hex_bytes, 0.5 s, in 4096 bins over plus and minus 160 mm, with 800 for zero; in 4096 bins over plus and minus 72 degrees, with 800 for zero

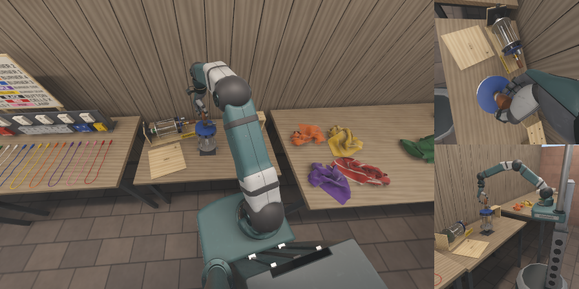R -75 576 615, 38 80 -47, -51 60 62, 38, tips 14 21 124, 22 74 125, 4 73 125. Camera 926, 0 82 58, 100 0 0

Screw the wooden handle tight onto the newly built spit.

7E4806809804BF8D40C3080C7FE80A7F780C80A800800800
